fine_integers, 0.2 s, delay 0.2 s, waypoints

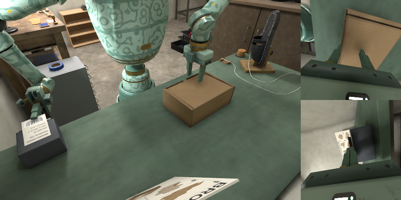R 263 -551 83, 96 -28 -4, -4 -1 -100, 0. L 438 54 114, 0 -1 -100, 100 1 0, 54. Base. Camera 873 -437 502, -66 41 -63, 55 83 -5
26301,-55095,8270,-11055,14378,-14038,20,43801,5421,11416,22072,22296,-115,5415,0,0,0

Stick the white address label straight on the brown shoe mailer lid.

26204,-53308,14140,-11082,14340,-14094,12,49848,7145,13764,20686,20872,-2911,0,-42,-9,-3
